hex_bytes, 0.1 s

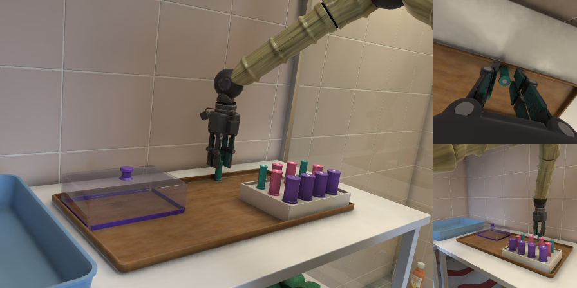R 43 305 1178, -1 100 1, 78 0 63, 32. Camera 372, 2 21 98, 99 -11 0

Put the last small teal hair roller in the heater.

7F98037FD800800800FFF
